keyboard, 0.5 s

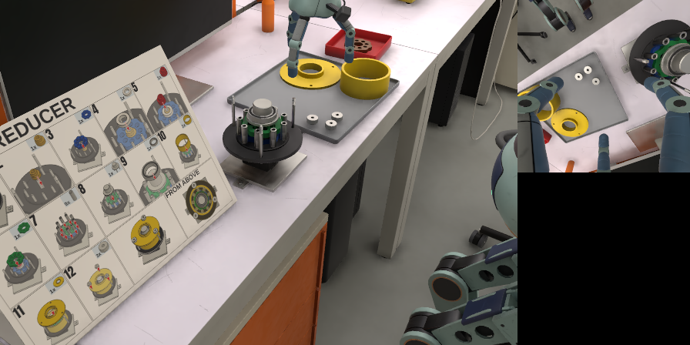R 101 482 988, -1 100 0, -100 -1 3, 127, tips 0 -72 146, 62 36 146, -62 36 146. Base. Camera 657, 0 61 79, 100 0 0

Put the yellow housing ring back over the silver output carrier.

> d81 f34 w99
